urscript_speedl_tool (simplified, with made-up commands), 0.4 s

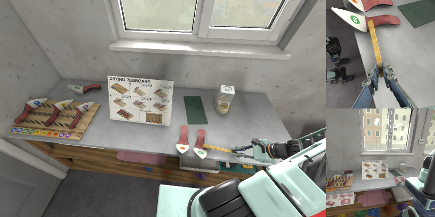R 403 726 309, -43 84 33, 23 -25 94, 13. Base. Head 6 49. Camera 762, 0 75 66, 100 0 0

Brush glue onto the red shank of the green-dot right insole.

speedl(in_tool([0.122, 0.003, 0.072, -0.02, -0.03, 0.00]), a=5)
rq_move(239)
set_base([0.000, 0.000, 0.000])
set_head([0.00, 0.00])
